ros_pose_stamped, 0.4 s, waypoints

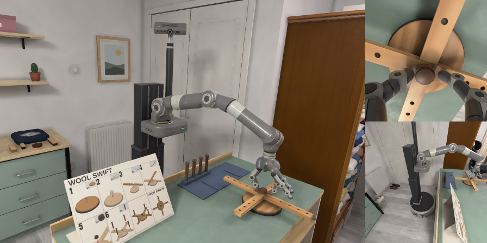R 806 67 92, 0 0 -100, 96 28 0, 42, tips 0 -34 175, 30 124 157, 0 32 178, -30 125 157. Base. Camera 1265 -997 710, -69 68 -25, 70 72 4
pose: {position: {x: 0.8055, y: 0.0673, z: 0.0915}, orientation: {x: 0.598, y: 0.802, z: -0.001, w: 0.001}}
gripper: {position: 0.0422}
thumb: {thumb_x: 0.0000, thumb_y: -0.0337, thumb_z: 0.1754}
index: {index_x: 0.0303, index_y: 0.1241, index_z: 0.1573}
middle: {middle_x: 0.0000, middle_y: 0.0319, middle_z: 0.1783}
ring: {ring_x: -0.0303, ring_y: 0.1248, ring_z: 0.1566}
base: {forward: 0.0000, left: 0.0000, turn_left: 0.000}

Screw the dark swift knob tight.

pose: {position: {x: 0.8046, y: 0.0684, z: 0.0914}, orientation: {x: 0.240, y: 0.971, z: 0.000, w: 0.001}}
gripper: {position: 0.0408}
thumb: {thumb_x: 0.0000, thumb_y: -0.0318, thumb_z: 0.1759}
index: {index_x: 0.0303, index_y: 0.1239, index_z: 0.1577}
middle: {middle_x: 0.0000, middle_y: 0.0293, middle_z: 0.1783}
ring: {ring_x: -0.0303, ring_y: 0.1240, ring_z: 0.1572}
